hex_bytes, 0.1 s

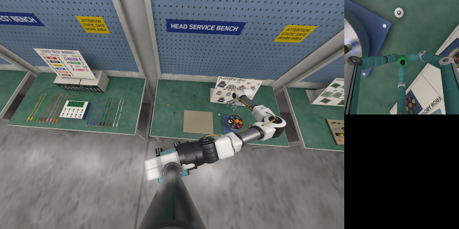R 584 1086 488, 1 100 1, 12 -1 99, 12, tips 0 -11 199, 12 7 199, -11 6 199. Base. Camera 1180, -1 93 36, 100 1 0

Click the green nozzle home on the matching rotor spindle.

7757547657F3809800FFF800800800800800800800800800800800800
